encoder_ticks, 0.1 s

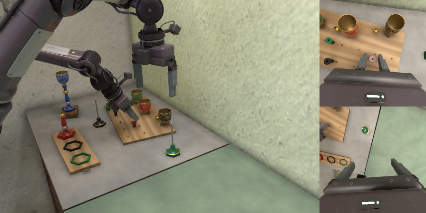R joints 147 28 -144 87 -75 48 132, 527 -264 1111, 0 0 -100, 0 -100 0, 110. L joints 97 11 -115 67 -46 -5 -49, 687 14 880, 49 -17 -86, -32 -95 0, 32. Torso joints 688. Base. Camera -41 -788 1406, 68 61 -42, 65 -76 -6
3717,2363,413,3038,1198,2600,3551,110,3149,2177,738,2815,1521,1991,1485,32,688,0,0,2048

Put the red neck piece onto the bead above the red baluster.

3718,2363,413,3039,1198,2599,3551,110,3130,2173,731,2805,1539,1982,1479,32,688,0,0,2048
